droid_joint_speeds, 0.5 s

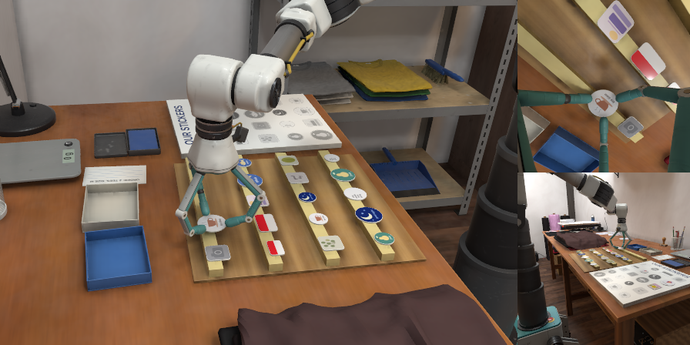R joints 62 11 -82 67 62 -81 -45, 639 -6 8, 0 0 -100, -20 98 0, 44, tips 0 -28 166, 25 15 167, -24 14 167. Torso joints 413. Base. Camera 820 834 636, -26 -83 -50, -96 27 6

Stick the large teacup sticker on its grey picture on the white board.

[-0.09, 0.48, 0.06, 0.71, -0.04, -0.14, 0.17, 0.84, 0.000, 0.000, 0.000, 0.000, 0.000, 0.000, 0.000, 0.000, 0.000, 0.000, 0.000, 0.000, 0.000]
